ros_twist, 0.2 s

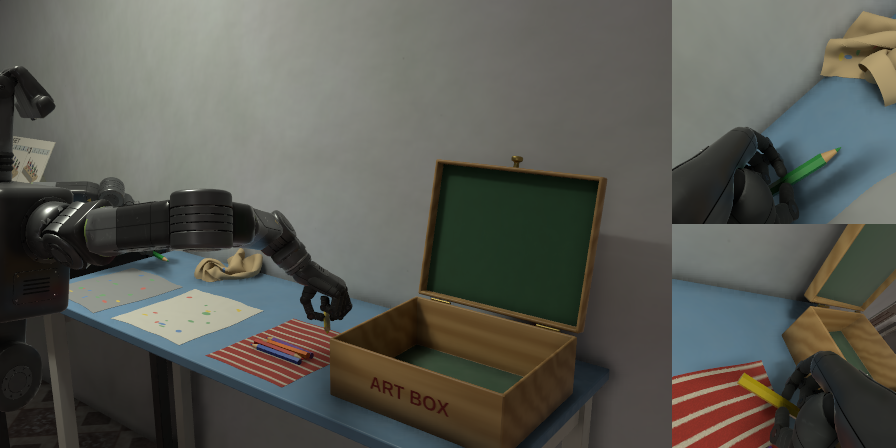R 383 -557 63, 0 0 -100, 50 -86 0, 2, tips 17 34 106, 19 57 107, 7 45 65, -10 42 57, -22 42 52. L 635 181 35, 0 0 -100, -97 26 -1, 2, tips 18 -33 107, 19 -56 108, 6 -44 64, -10 -42 57, -22 -41 52. Base. Camera -765 -1268 615, 83 50 -25, 51 -86 -1

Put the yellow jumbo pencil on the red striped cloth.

right_twist: {linear: {x: -0.026, y: 0.053, z: 0.000}, angular: {x: -0.01, y: 0.01, z: 0.55}}
right_gripper: {position: 0.000}
right_thumb: {thumb_x: 0.000, thumb_y: 0.000, thumb_z: 0.000}
right_index: {index_x: 0.000, index_y: 0.000, index_z: 0.000}
right_middle: {middle_x: 0.000, middle_y: 0.000, middle_z: 0.000}
right_ring: {ring_x: 0.000, ring_y: 0.000, ring_z: 0.000}
right_little: {little_x: 0.000, little_y: 0.000, little_z: 0.000}
left_twist: {linear: {x: 0.000, y: 0.000, z: 0.000}, angular: {x: 0.00, y: 0.00, z: 0.00}}
left_gripper: {position: 0.000}
left_thumb: {thumb_x: 0.000, thumb_y: 0.000, thumb_z: 0.000}
left_index: {index_x: 0.000, index_y: 0.000, index_z: 0.000}
left_middle: {middle_x: 0.000, middle_y: 0.000, middle_z: 0.000}
left_ring: {ring_x: 0.000, ring_y: 0.000, ring_z: 0.000}
left_little: {little_x: 0.000, little_y: 0.000, little_z: 0.000}
cmd_vel: {linear: {x: 0.000, y: 0.000}, angular: {z: 0.00}}
